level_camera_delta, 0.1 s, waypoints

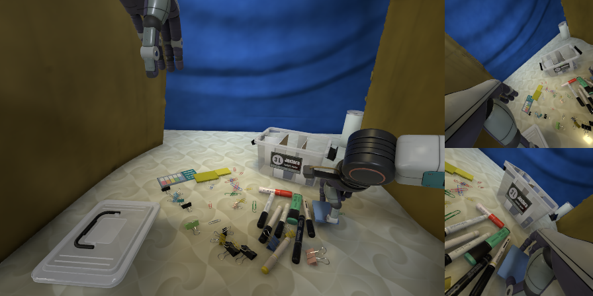R 252 343 411, 0 100 -1, 25 1 97, 29, tips 15 13 115, 16 81 115, 7 33 70, -8 29 64, -17 31 57. L -87 12 347, 0 100 0, -8 0 -100, 93, tips 15 10 122, 21 -103 119, 4 -105 123, -13 -106 119, -28 -102 98. Camera 375, 0 40 92, 100 0 0

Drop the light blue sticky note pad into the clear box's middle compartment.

R500479500501501500484t500506500i500494500m500499501r500499500l501500501 L500500500
